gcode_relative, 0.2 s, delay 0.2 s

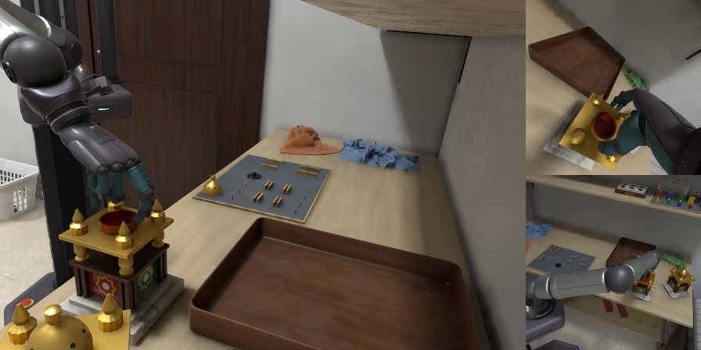R 702 0 191, 2 0 -100, 79 62 2, 73, tips 15 3 124, 24 90 125, 6 91 125, -10 41 66, -22 40 59. Camera 1263 -113 472, -77 52 -37, 53 84 8

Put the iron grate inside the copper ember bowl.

G91 G1 X0.4 Y-0.6 Z3.3 A0.0 B0.0 C0.0 S72.8
